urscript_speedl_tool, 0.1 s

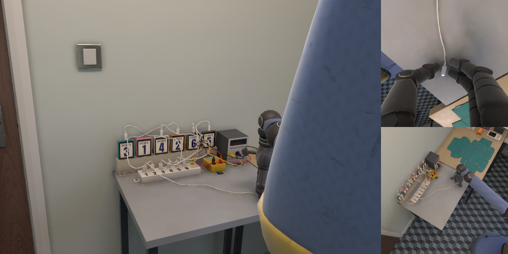R 282 578 1047, 0 100 0, 32 0 95, 17, tips 0 -21 176, 15 19 178, -15 20 178. Base. Camera 602, 1 31 95, 100 -4 0

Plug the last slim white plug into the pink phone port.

speedl(in_tool([-0.004, 0.008, 0.009, 0.10, 0.02, 0.00]), a=5)
rq_move(225)
set_thumb([0.000, 0.000, 0.000])
set_index([0.000, 0.000, 0.000])
set_middle([0.000, 0.000, 0.000])
set_base([0.000, 0.000, 0.00])
